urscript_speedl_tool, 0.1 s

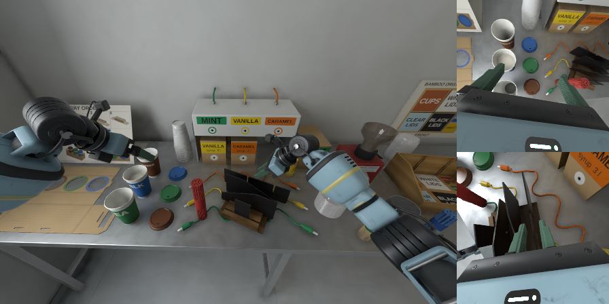R 123 475 474, -52 82 25, 44 0 90, 26. L -286 320 396, 16 82 55, 96 0 -27, 110. Base. Head 1 38. Camera 606, 0 62 79, 100 0 0

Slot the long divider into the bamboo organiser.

speedl(in_tool([-0.048, -0.013, 0.076, -0.04, -0.08, -0.02]), a=5) # right
rq_move(210) # right
speedl(in_tool([0.000, 0.000, 0.000, 0.00, 0.00, 0.00]), a=5) # left
rq_move(0) # left
set_base([0.000, 0.000, 0.00])
set_head([0.00, 0.00])
